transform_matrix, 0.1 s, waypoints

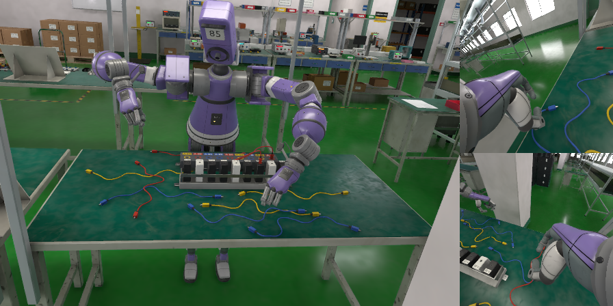R 403 -298 265, -11 42 -90, 99 3 -11, 9, tips 18 30 106, 18 64 108, 6 43 74, -10 40 66. L 677 122 102, -5 -22 -97, -76 64 -10, 11, tips 17 -28 106, 18 -65 108, 6 -44 74, -10 -40 66. Base. Camera 1597 -148 692, -91 13 -40, 11 99 7
right matrix: 0.021 0.994 -0.108 0.403 0.907 0.027 0.420 -0.298 0.420 -0.107 -0.901 0.265; gripper: 0.009; thumb: 0.018 0.030 0.106; index: 0.018 0.064 0.108; middle: 0.006 0.043 0.074; ring: -0.010 0.040 0.066
left matrix: -0.643 -0.764 -0.054 0.677 -0.738 0.637 -0.220 0.122 0.202 -0.102 -0.974 0.102; gripper: 0.011; thumb: 0.017 -0.028 0.106; index: 0.018 -0.065 0.108; middle: 0.006 -0.044 0.074; ring: -0.010 -0.040 0.066
base: 0.000 0.000 0.000

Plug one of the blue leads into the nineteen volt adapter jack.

right matrix: 0.021 0.994 -0.108 0.403 0.907 0.027 0.421 -0.298 0.422 -0.107 -0.900 0.265; thumb: 0.018 0.029 0.106; index: 0.017 0.064 0.108; middle: 0.006 0.044 0.073; ring: -0.010 0.041 0.066
left matrix: -0.534 -0.837 -0.121 0.695 -0.810 0.548 -0.208 0.104 0.240 -0.013 -0.971 0.061; index: 0.018 -0.066 0.108; ring: -0.010 -0.040 0.065
base: 0.000 0.000 -0.001
